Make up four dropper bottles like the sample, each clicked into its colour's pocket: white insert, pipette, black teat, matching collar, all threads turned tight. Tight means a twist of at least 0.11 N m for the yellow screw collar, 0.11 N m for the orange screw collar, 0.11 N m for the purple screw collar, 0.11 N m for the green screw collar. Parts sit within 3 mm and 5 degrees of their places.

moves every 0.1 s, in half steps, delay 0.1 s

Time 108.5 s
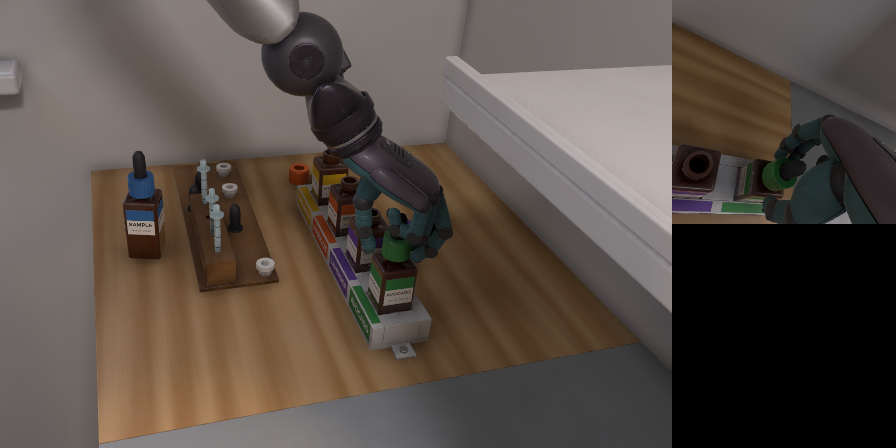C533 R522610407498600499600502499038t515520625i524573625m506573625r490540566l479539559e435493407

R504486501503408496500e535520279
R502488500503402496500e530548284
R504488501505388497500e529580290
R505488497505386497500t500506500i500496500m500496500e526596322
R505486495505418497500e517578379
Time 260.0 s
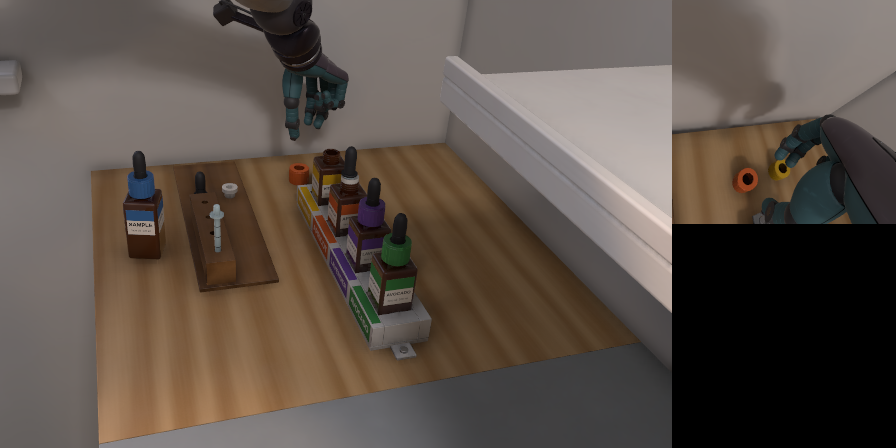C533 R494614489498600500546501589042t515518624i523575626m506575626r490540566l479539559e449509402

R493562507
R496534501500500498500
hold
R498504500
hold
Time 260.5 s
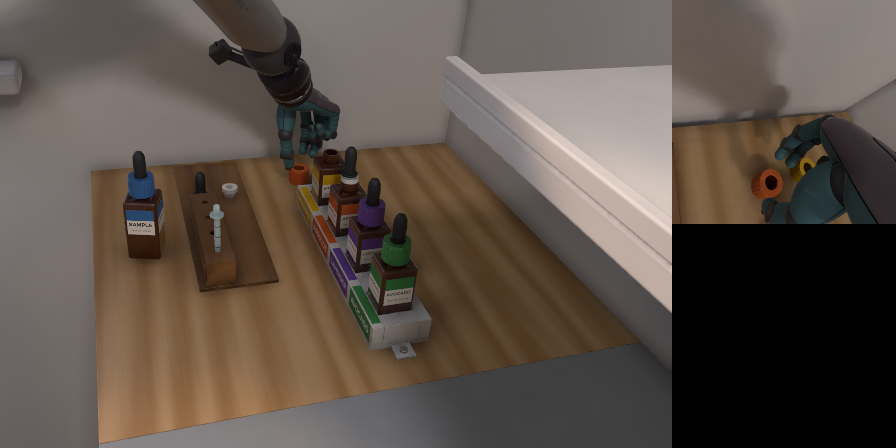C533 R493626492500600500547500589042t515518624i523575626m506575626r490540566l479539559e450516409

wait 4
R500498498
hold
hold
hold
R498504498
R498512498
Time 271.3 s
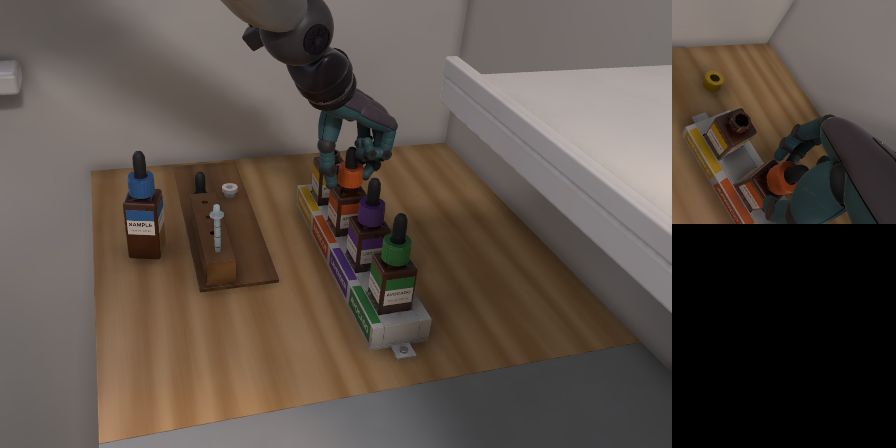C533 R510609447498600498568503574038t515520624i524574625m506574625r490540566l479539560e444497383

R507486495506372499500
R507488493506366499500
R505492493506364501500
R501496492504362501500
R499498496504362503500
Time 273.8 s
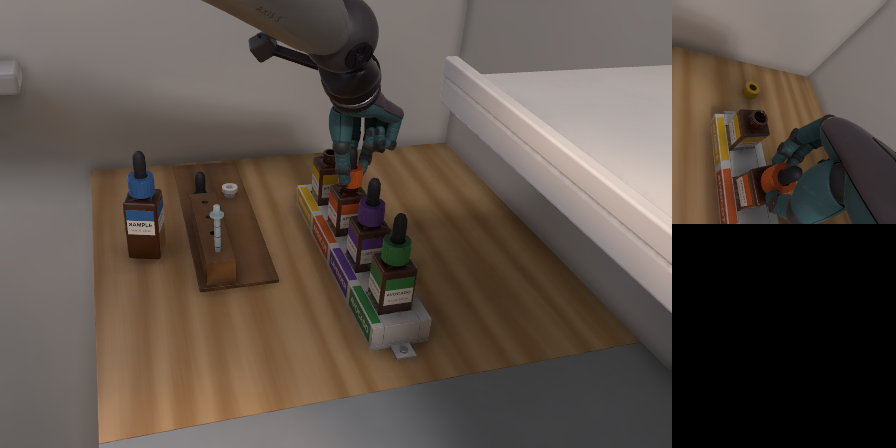C533 R511608446499600499546502589024t514527624i524566625m506567625r490541558l479540553e452513363

R498500498502598498500t503515496r500501499l500501499e421392694
R498500498500592498500
R498500498500590498500e406456712
R498498498498590498500r500502499l500501499
R498498500498590498500
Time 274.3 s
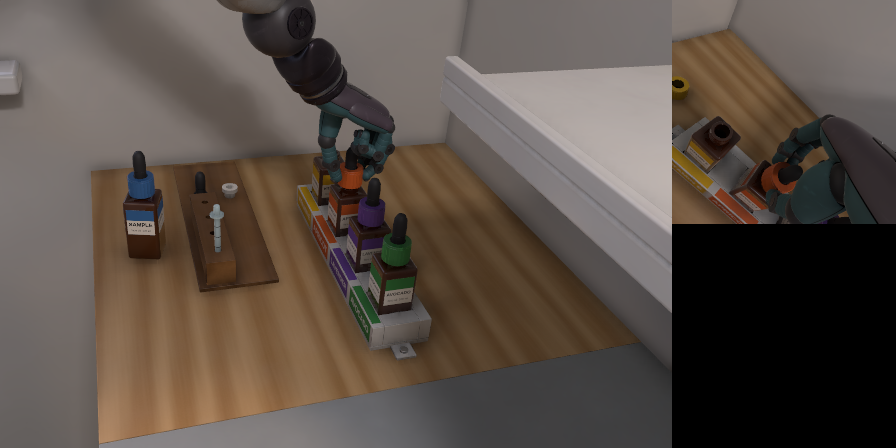C533 R511608446499600501591500541024t515528624i524566625m506567625r490542556l478541551e437491399

R500498500498602500500e402534683
R500498500496620499500
R500498500496636499500e428578647
R500498500496644497500
R498498500496646497500
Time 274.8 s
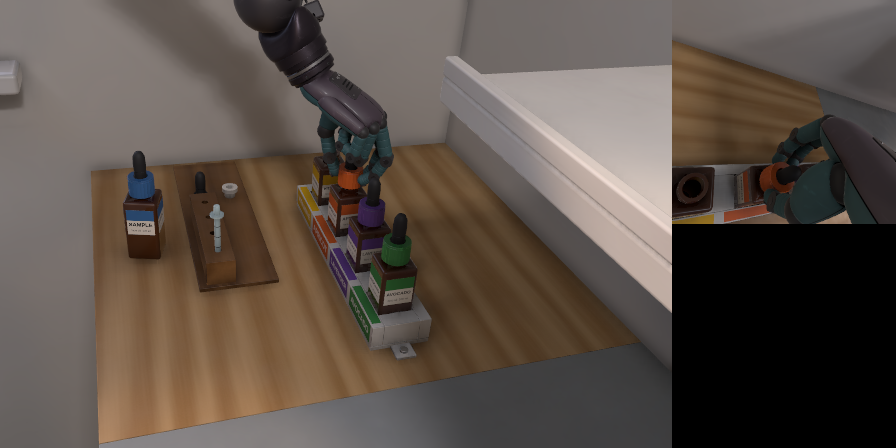C533 R511608446499600501594501465024t517527624i524566626m506566625r490543556l478542551e420497434

R498498500498648498500
R498498500498648500500
R498500500498648502500t499515496m500496498
R496500499498618502500t500507498i499497499m500498499
Rt501500500i500501500m500499500
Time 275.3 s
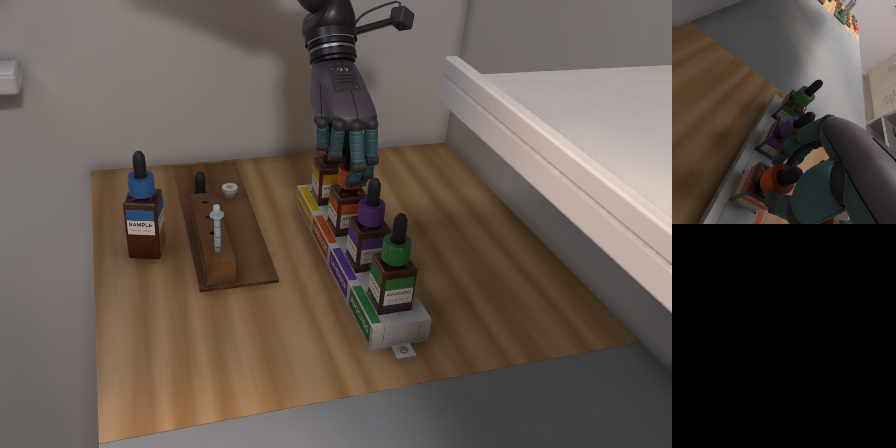C533 R511608446501600500519500402024t514526624i524565625m506566625r490543556l478542551e424518446

Rt502498500i500503500m500502500
R496498499502506502500t502496500i500505500m500504500
R498498500502472502500t501495500i500508500m500507500r500498502l500499502
R500500500502430502500i500506500r500499504l500499503
R498498500500394500500t499498500i500503500r500498507l501498506e431412513
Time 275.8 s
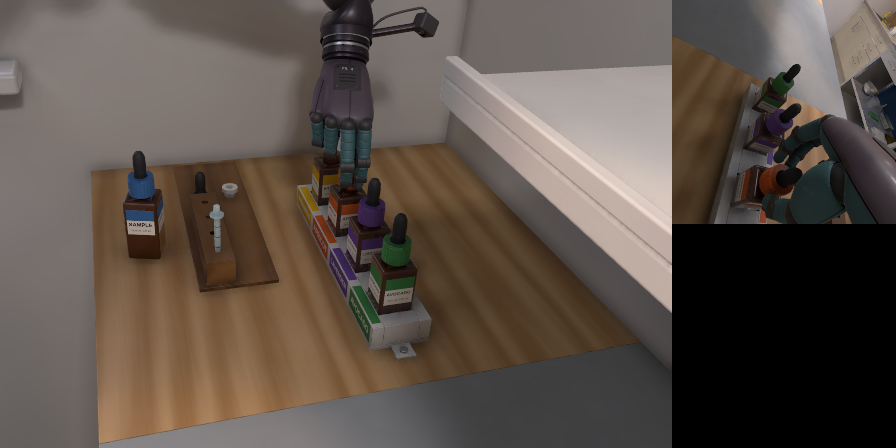C533 R511608446500600500505500400036t516521625i524572625m506571625r490542557l478541552e430526444

R496498501500374500500t499500500l501499504
R494498501500364500500r500500504
R496498501500362500500r500500502l500500502
R496500501500360500500r500500502
R496500499500362498500
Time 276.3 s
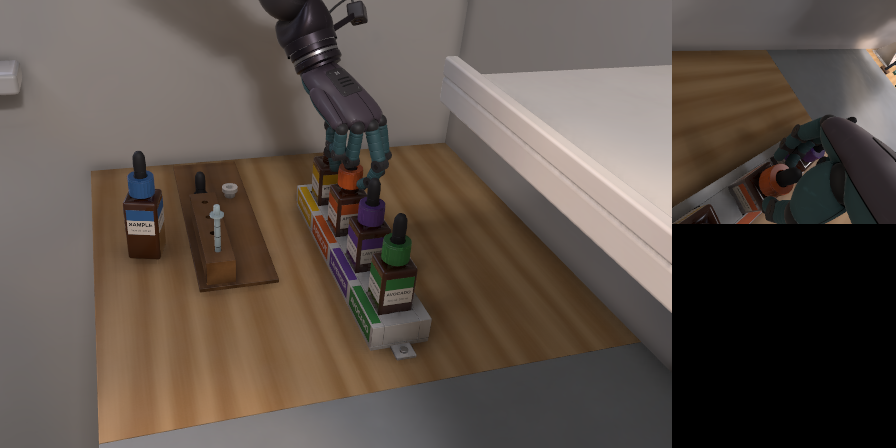C533 R511608446499600500579501439039t515520625i524574625m506573625r490541564l478540557e418507443

R496500499500368498500r500500502l500500501
R496498499500378498500r500499501
R496498501502388498500r500499501l500500501
R498496502502398498500
R500494502502404498500l501499501e604498294
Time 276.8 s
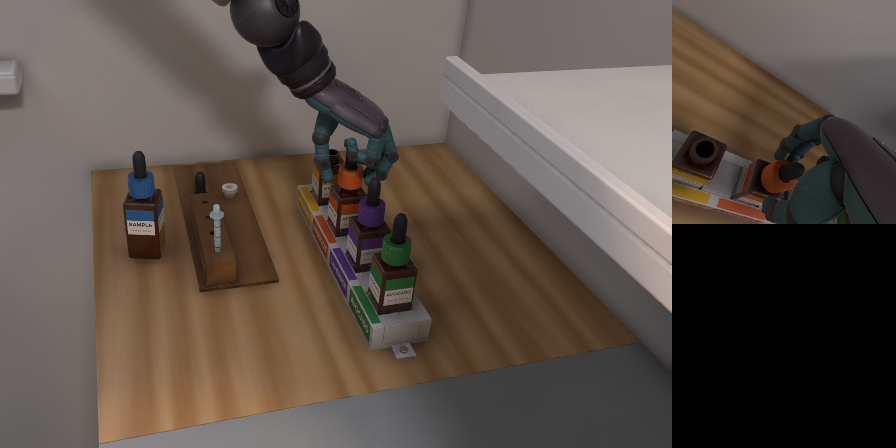C533 R510609446499600499598501520039t515520625i524574625m506573625r490540566l478540559e426492422

R502490502502408498500e599526283
R504490501504406499500e596560276
R504488501504400499500e588596279
R504488499506394499500e579630296
R504486499506382499500e570660329
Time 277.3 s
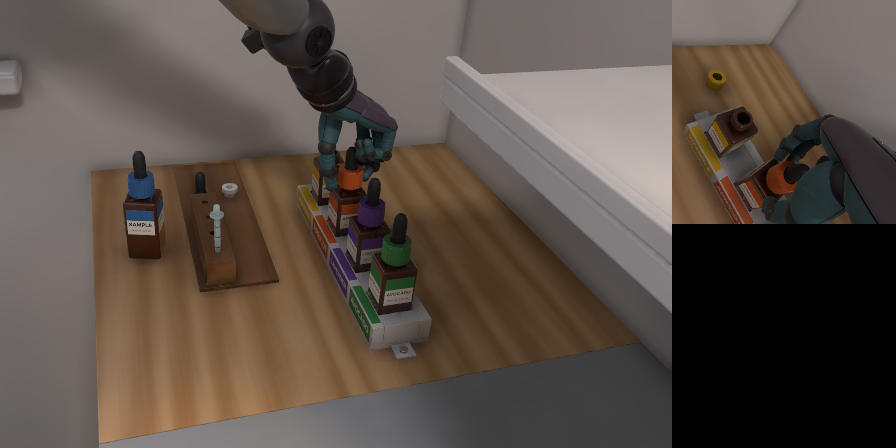C533 R510610446499600498565502576039t515520625i524574625m506573625r490540566l479539559e445498381

R507486497506374499500e561674382
R507488495506366501500
R505492493504364501500
R501496494504362503500
R496498497502364502500
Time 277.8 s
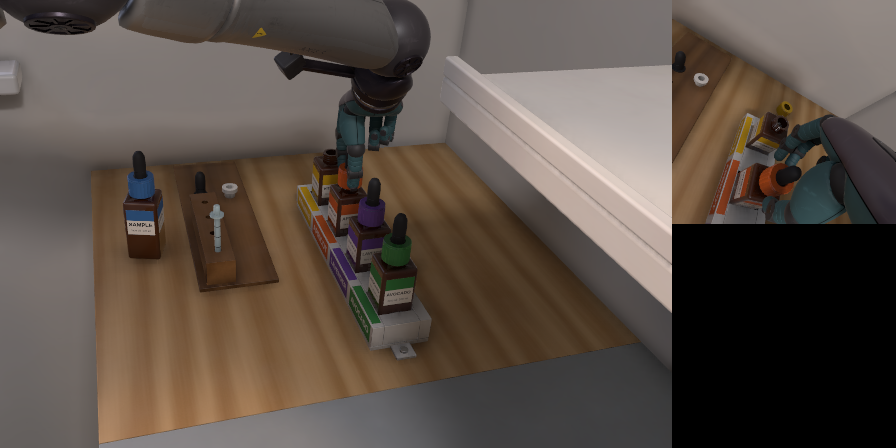C533 R511608446501600499484501599039t515520625i524574625m506573625r490540566l479539559e457528361

R496498497502370502500
R494498497502378502500t500505500i500495500m500495500
R494498497500412502500t500506500
R494498499500452502500i500495500m500495500
Rt500505500i500495500m500495500
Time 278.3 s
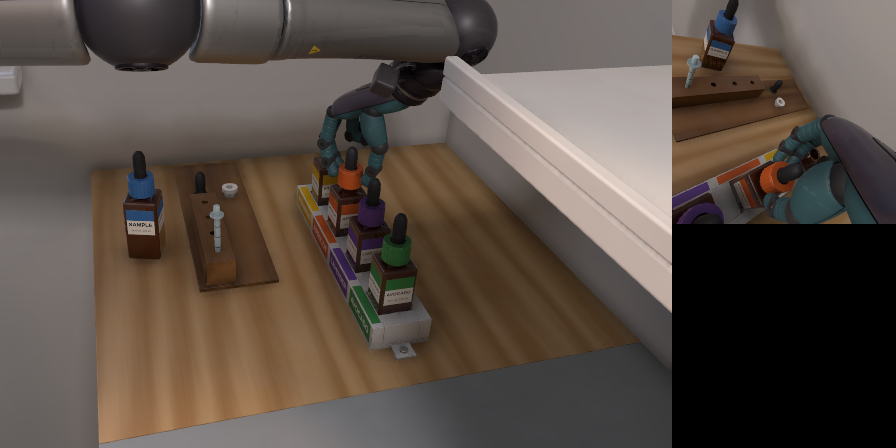C533 R511608446500600500418500557030t515524625i524569625m506569625r490540566l479539559e462543386

R496496497t499500500i500495500m500495500
Rt500501500i500499500m500499500
Rt501507498i499497499m500498499r500500499
Rt501513497i499496499m500496498r500500497l500500498
Rt501516496i499493498m500494497l501500497
R496498499500518500500t501514496r500500497
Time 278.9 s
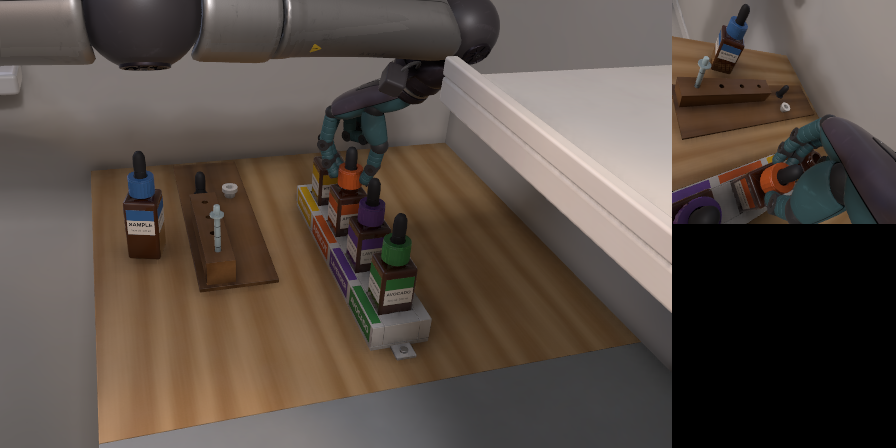C533 R511608446500600500415500553026t515526624i524567626m506567625r490540565l479539559e462545391

R496498499500556500500t502515497i499492498m500493498r500500497l501501497
R496496499500594498500t502515496e502456361
R496496499500624498500r500500497l500500498
R496496499502640500500t501514496r500500497l500500498
R496498499502648500500
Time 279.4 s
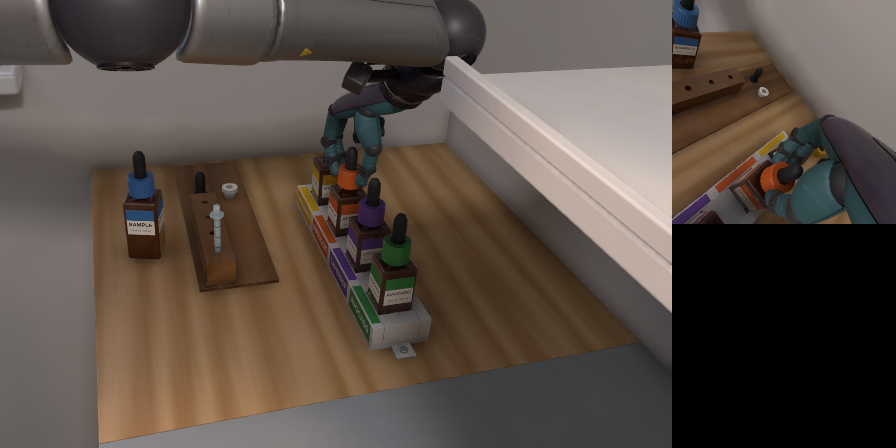C533 R511608446500600499443501582024t515527624i524567625m507567625r491540561l479540555e461539374

R496498499502648498500r499501498l500501498
R494498501502644498500
R494500501502636498500
R496500499504624499500r500501499l500501499
R496500497502608498500
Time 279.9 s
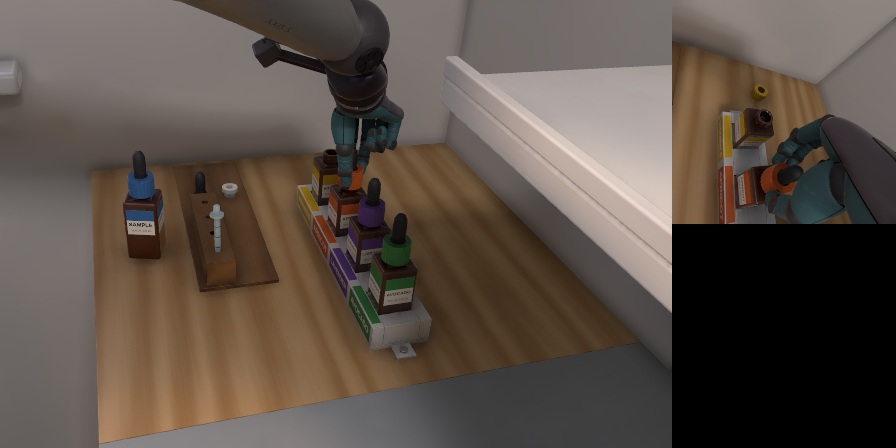C533 R511609446499600498538502593024t514527624i524566625m507566625r490541558l479541552e452513363

R496500497500598498500e421392694
R498498498500592498500t504515496m499493497r500501499l500501499
R498498498500590498500
R498498498500588498500e398484711
R498496500498590498500t503513497r499501499e400510695
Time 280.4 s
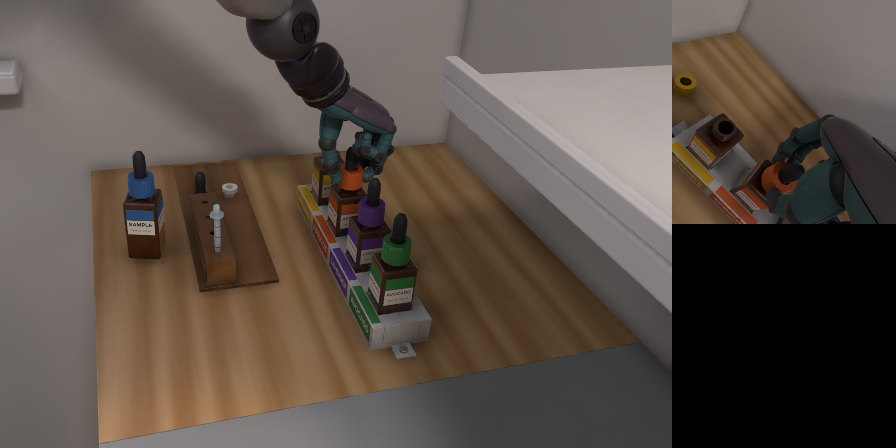C533 R511609446499600501589501546024t515528624i524567625m506567625r490542556l478542551e438492399

R500498500496604499500
R500496500496622499500
R500496502496638497500t499513497i498491498r500501500
R500496502496646497500e452598622
R498496502496648497500
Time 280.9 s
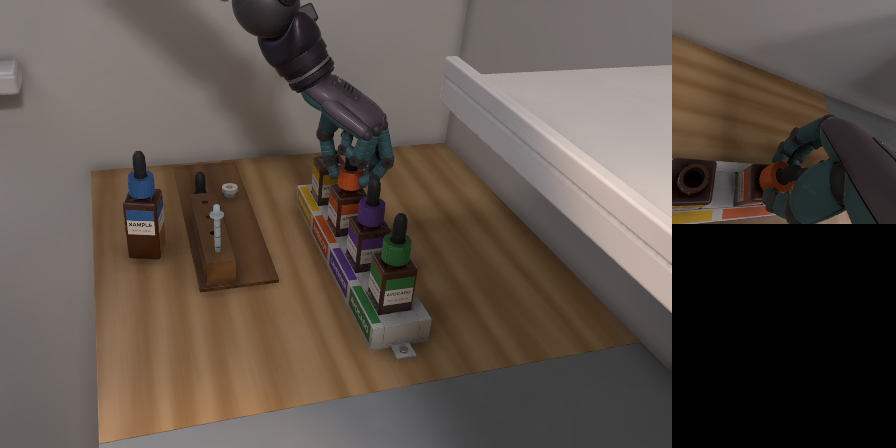C533 R511609446499600501596502474024t518527624i524567625m506565624r490543556l478542551e420498435

R498496500498648500500
R498498500498650500500t500516496i499493498m500495499
R496498499498644502500t500513497i500495499m500496499
R496498499498606502500t500505499i500498499m500498499
Rt501499500i500501500m500500499
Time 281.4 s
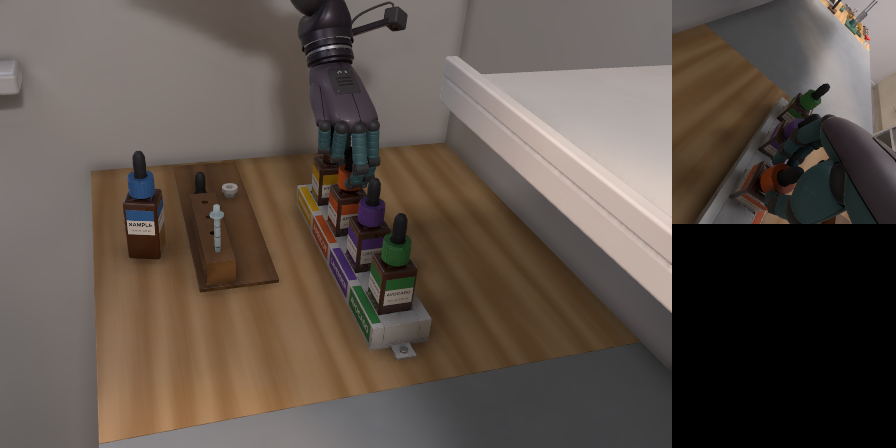C533 R511609446501600501527500404025t515526625i523566625m506566625r490543556l478542551e424519446

Rt501497500i499503500m500503499
R496498499500498500500t501495500i499505500m500505500
R498498500500456500500t501495500i500507500m500507501r500500503l500500502
R500500500500412500500t500497500i500505500m500504501r500498506l501498505
R498498500500376500500r500499504l501496505
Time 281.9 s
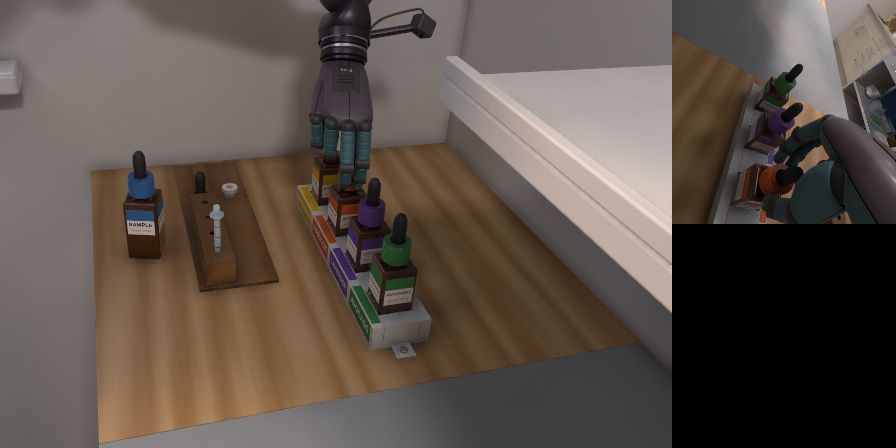C533 R511609446500600500507500400035t516521625i523571625m506571625r490543556l478542551e428525445

R496498499500358500500m500501500r500498505l501498505
R496498499500352500500r500499504l500500503
R496498499500350500500t499501500i501500500r500498503l500500503e486394437
R496500499500354500500r500500502
R494500499500358500500r500500502
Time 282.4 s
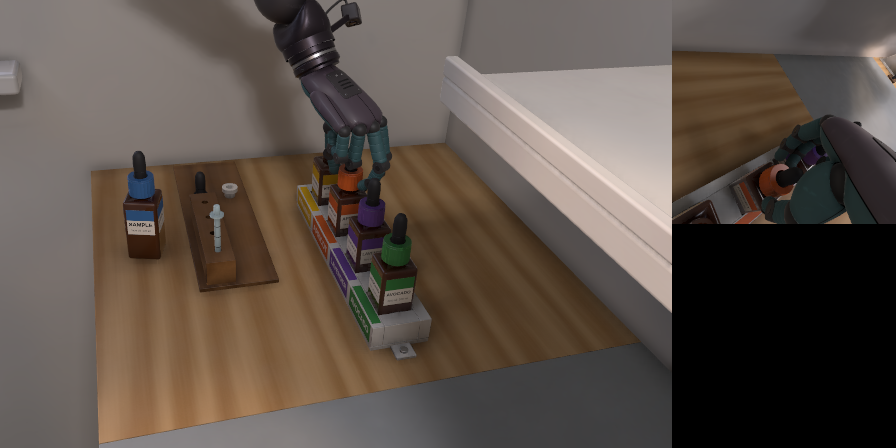C533 R511609446500600500583500444039t515520625i523574626m506573625r490540564l478540558e417505443

R496498501502370498500
R496496501502386498500
R498494502502400498500
R500494502502408498500e598498301
R502492502504410499500e597526287
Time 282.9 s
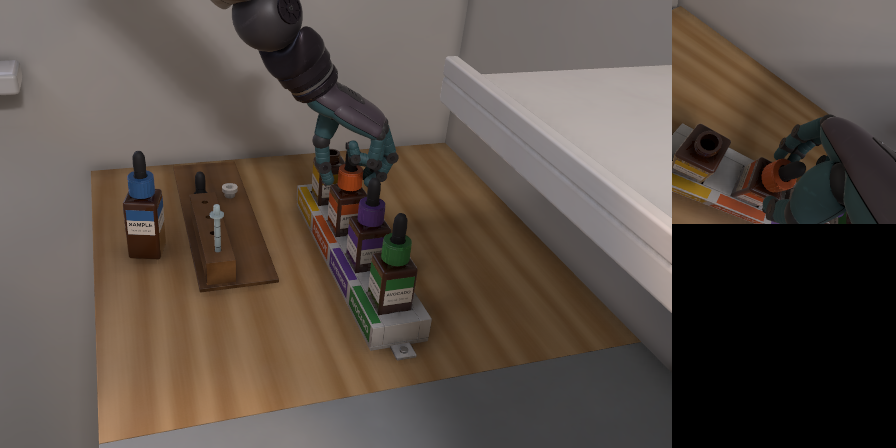C533 R510610446498600499596502527038t515520625i524574626m506573625r490540566l478539559e431491414

R504490503504410499500e591556284
R504488501504406499500e582586290
R504488501504396499500e576622299
R504486499506386499500t500504500i500497500m501498500e568652327
R507486495506406499500t500506500i500494500m501495500e550634378
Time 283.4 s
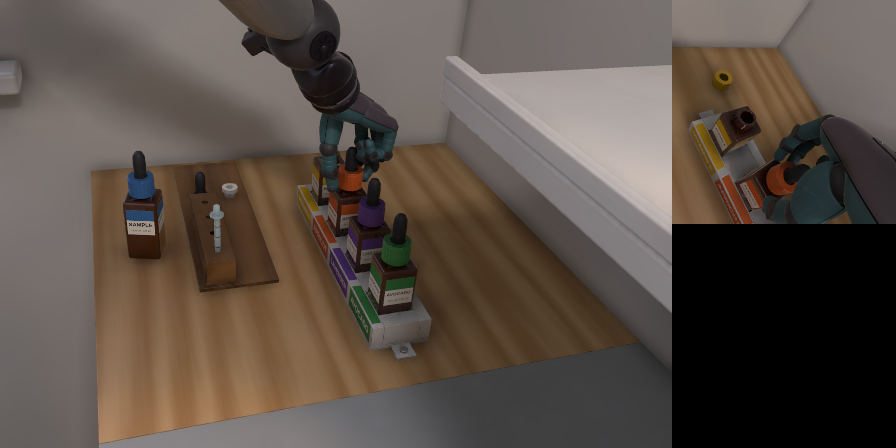C533 R510610446499600498561503579038t515520625i524574626m506573625r490540566l478539559e448502375

Rt500506500
R503492494504476499500t500506500i500494500m500495500
Rt500500499i500494500m500495500
Ri500494500m499500500
Rt500506498i499498499m500498499
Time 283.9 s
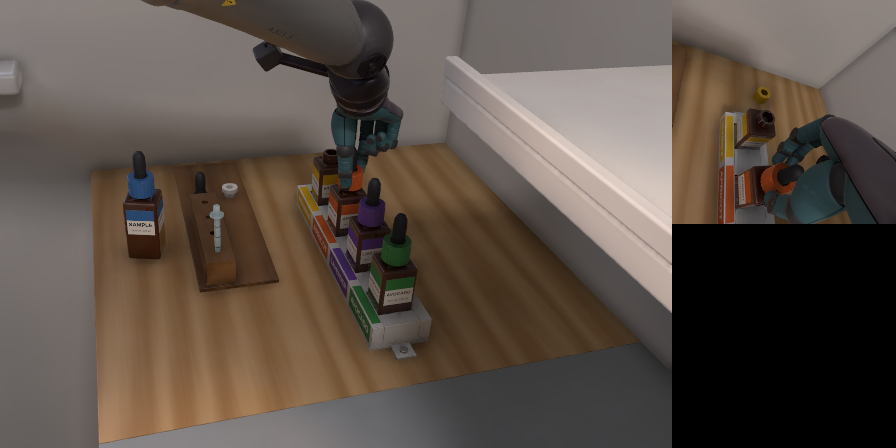C533 R511609446500600500525500597027t515525625i524567626m507568626r490540566l478539559e454518360

Rt501513497i499497498m500497498r500500498l501500498
Rt501515497i499496498m500495498r500500497
R498498500500512500500t500512498l501501497
R498498502500548500500i499494499r500500497
R496500501498584500500r500500497l501500498
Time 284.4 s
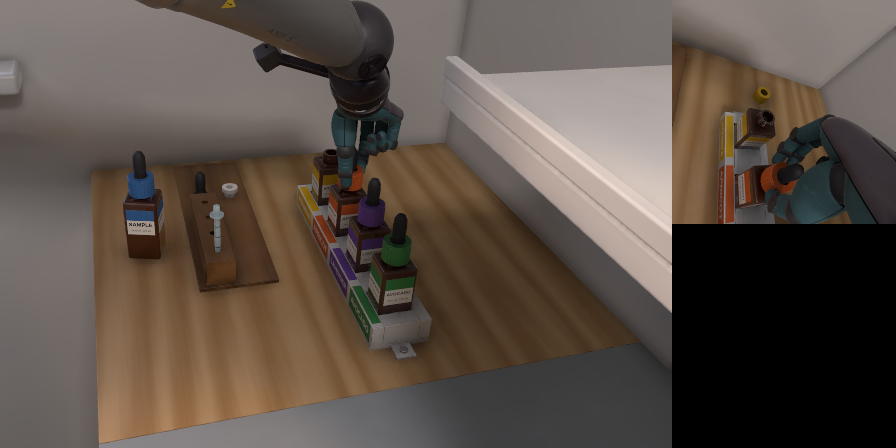C533 R511609446500600500526500597025t516527624i524567625m506568625r490540563l479539557e454518359

R496500501500602500500t501512497l500500498
R496500499500602498500t502514497m500494499r500500497l500500498
R498500498500594498500t504515496i499494498m500494498l500500498
R499500496500590498500t504515496m500493498r500501497l500501498e408432710
R499498496500590498500l500501498
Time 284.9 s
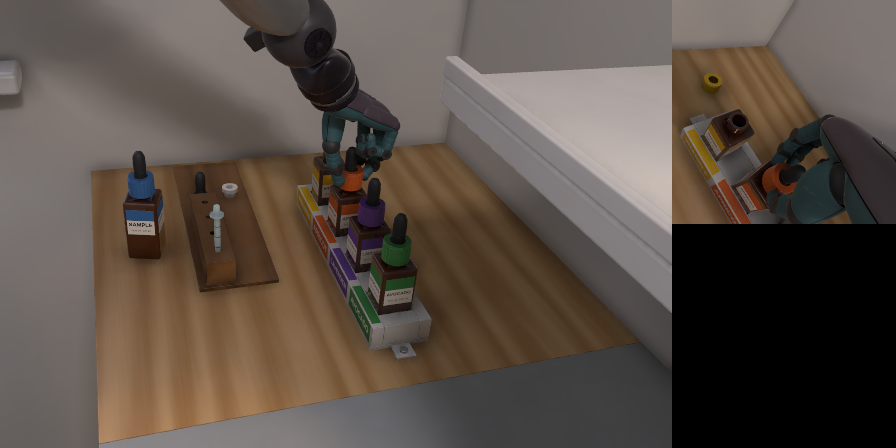C533 R511609446499600500576501565024t513528624i524566625m506568625r490540560l479540554e443496386

R498498498500590498500i499493498r500501498l500501498e399492703
R500498498498594498500
R500498498498608500500e398546684
R500496498496624497500i498492498r500501499l500501499
R500498498496638497500e426590648
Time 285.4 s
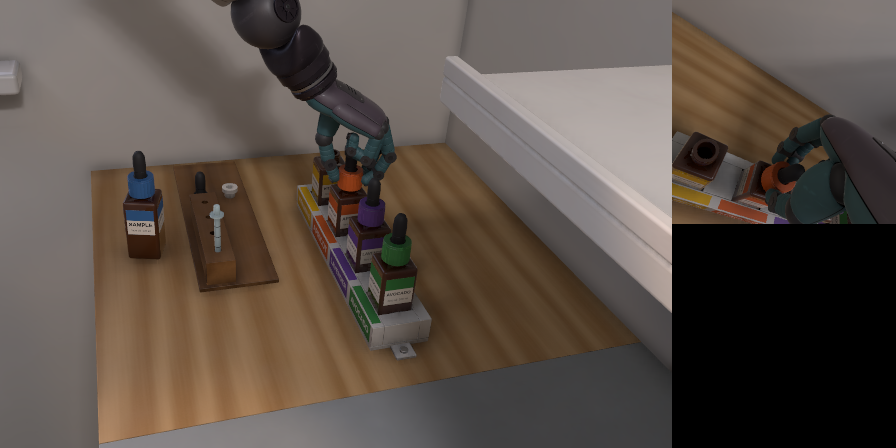C533 R511609446499600501600501507024t515528624i525566625m507568625r490541557l478541551e425493424

R500498500496646497500
R498498498496650497500r499501499
R498498498498650500500
R498498498498650500500
R496498497498642502500t501512498i499495499m500496499
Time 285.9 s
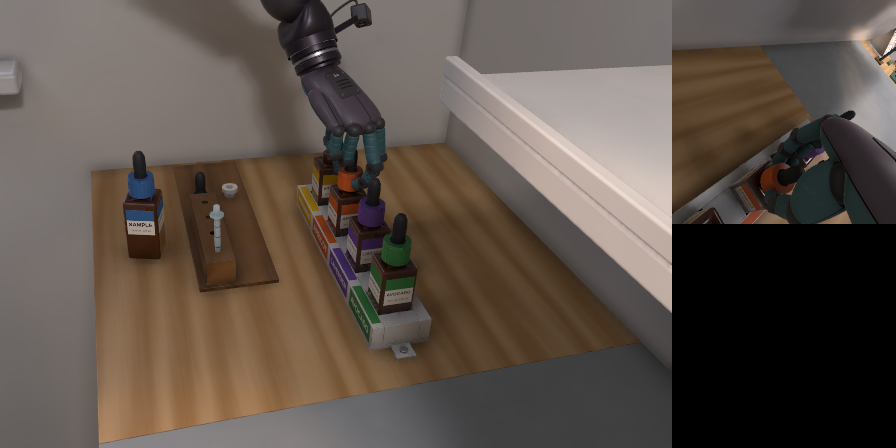C533 R511609446500600501561500421024t516527624i524566625m507567625r490543556l478542551e418512447

R496498497498602502500t501504499i500498499m500498499
Rt501499500i500501500m500501500
R494498497500520502500t501497500i500503500m500503500
R496498497500494502500t501495500i500505500m500505500
R498500498500452502500t501495500i500506500r500498504l501498504
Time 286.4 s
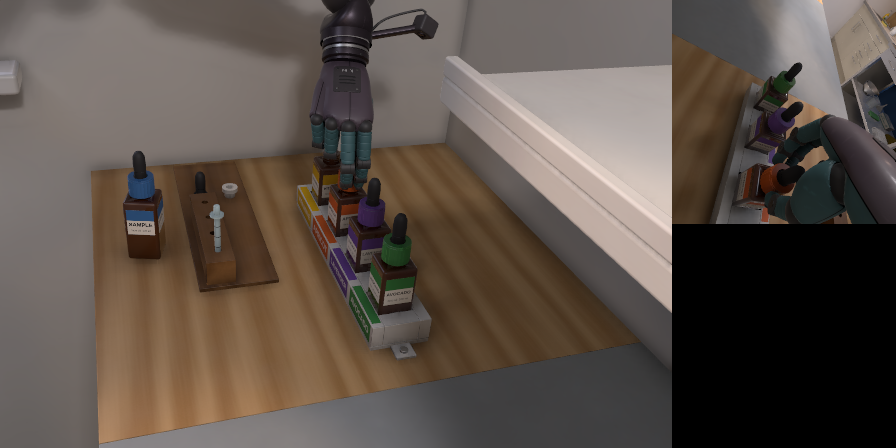C533 R511609446501600499501499400028t515525625i524567625m507569625r490543556l478542551e429527445

R498500498500408500500t500496500r500499504l500499503
R496500499500374500500t500498500r500498507l501498506
R494498499500358500500l500499503
R494498499500352500500r500500504l500500503
R496498499500350500500r500500502l500500502
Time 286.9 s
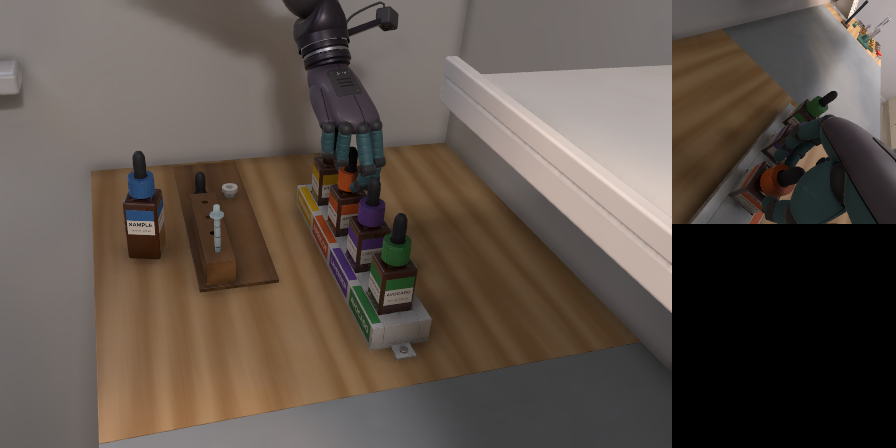C533 R511609446500600500555500416038t516520625i524573625m507573625r490540562l478540556e418514447

R496500499500354500500r500500502
R496500499500358500500t500501500r500500502
R496500499500372498500l501500501
R498496500502388498500l501500501
R498494502503402496500
